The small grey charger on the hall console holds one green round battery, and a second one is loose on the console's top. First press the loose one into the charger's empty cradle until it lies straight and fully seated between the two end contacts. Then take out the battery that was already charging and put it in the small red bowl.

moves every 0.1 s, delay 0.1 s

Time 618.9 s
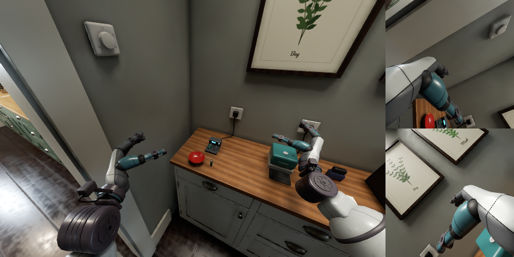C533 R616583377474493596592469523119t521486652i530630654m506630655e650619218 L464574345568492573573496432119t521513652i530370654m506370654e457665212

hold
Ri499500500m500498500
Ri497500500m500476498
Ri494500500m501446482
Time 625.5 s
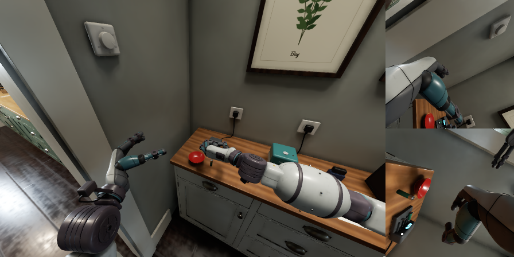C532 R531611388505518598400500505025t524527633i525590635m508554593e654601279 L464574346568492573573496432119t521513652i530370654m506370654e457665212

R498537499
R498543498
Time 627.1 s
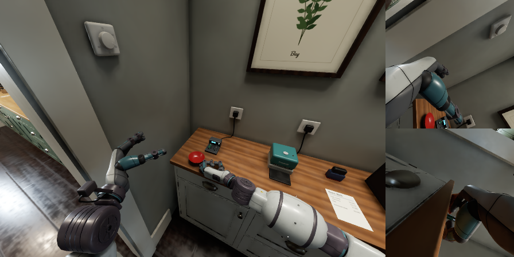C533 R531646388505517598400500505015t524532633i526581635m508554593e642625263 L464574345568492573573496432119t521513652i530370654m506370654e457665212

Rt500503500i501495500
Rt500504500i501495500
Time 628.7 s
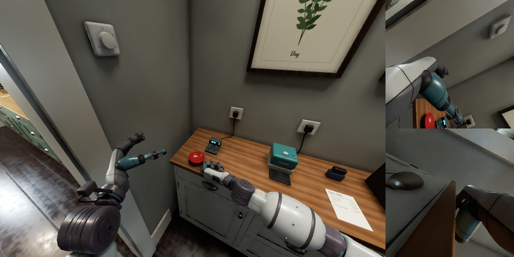C532 R531647388505518598400500505000t524541633i528569635m508555585e642625263 L464574346568492573573496432119t521513652i530370654m506370654e457665212

R500482501495501502500
R500477503491502503500m500500496
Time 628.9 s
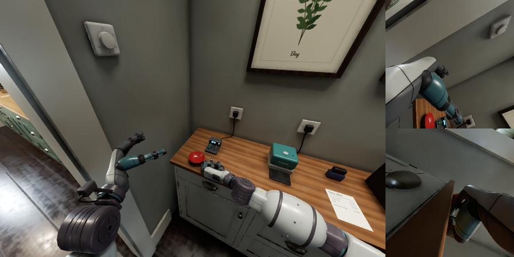C533 R531644388505519598400499505000t524541633i528569635m508555583e643624264 L464574345568492573573496432119t521513652i530370654m506370654e457665212

R501476506488503503500
R503479509484504504500
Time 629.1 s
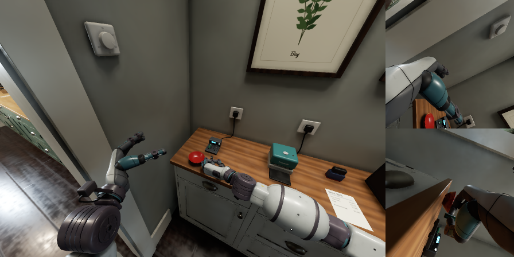C532 R531639389507528596400497508000t524541633i528569635m508555580e647615272 L464574346568492573573496432119t521513652i530370654m506370654e457665212

R504483511482505505500m500501498
R504483513481505506500
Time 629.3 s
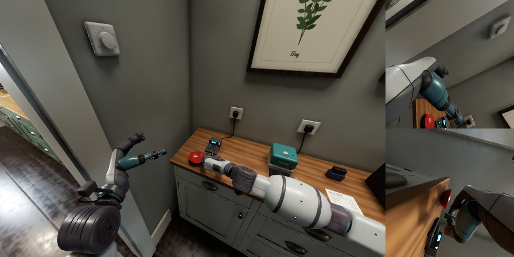C533 R532636391509540591401495512000t524541633i528569635m508555579e649608279 L464574346568492573573496432119t521513652i530370654m506370654e457665212

R503484513480505506500
R504483513480505506500
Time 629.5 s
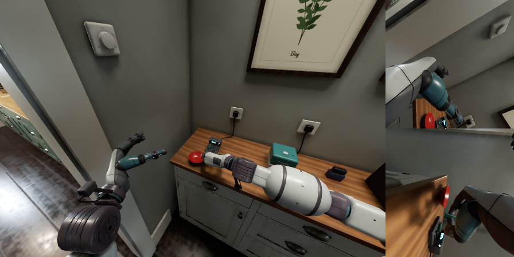C533 R532633393510552585402493516001t524541633i528569635m508556578e650602286 L464574346568492573573496432119t521513652i530370654m506370654e457665212

R504485513480505506500
R504487514481505506500
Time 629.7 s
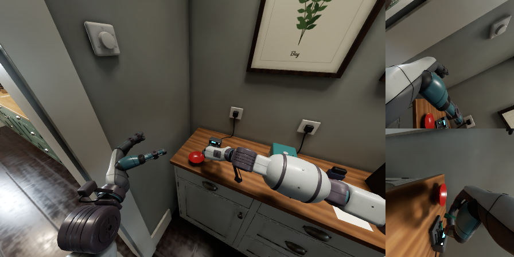C533 R533631395511563577403491521001t524541633i528569635m508556578e650596291 L464574346568492573573496432119t521513652i530370654m506370654e457665212

R504490516481505506500
R504494516480505507500
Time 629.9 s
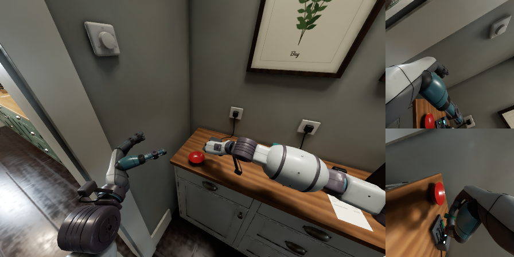C532 R534629398511573567404490526001t524541633i528569635m508556578e649593295 L464574346568492573573496432119t521513652i530370654m506370654e457665212

R505498517480505507500
R505500517481505506500
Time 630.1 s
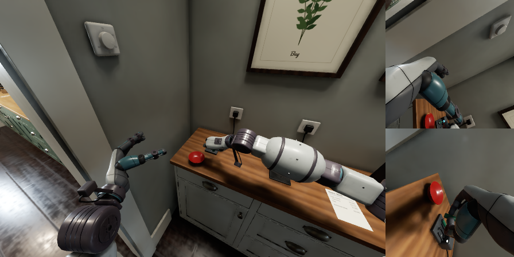C533 R535629401509582556405490531001t524541633i528569635m508556578e648592299 L464574346568492573573496432119t521513652i530370654m506370654e457665212

R505500517481505506500
R505500517481505506500
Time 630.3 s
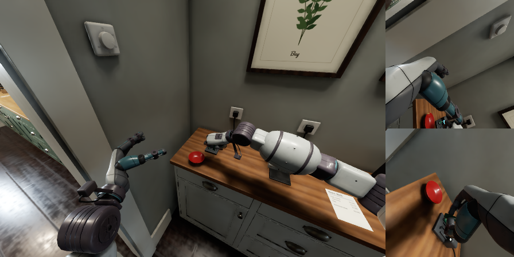C533 R536630404507589545407490535001t524541633i528569635m508556578e645591302 L464574345568492573573496432119t521513652i530370654m506370654e457665212

R505499517480505506500
R505500517481505506500
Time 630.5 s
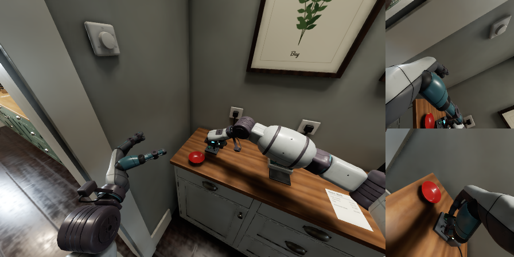C533 R537630406505593535408491539001t524541633i528569635m508556578e644591304 L464574346568492573573496432119t521513652i530370654m506370654e457665212

R505501517481505506500
R505503517481505505500
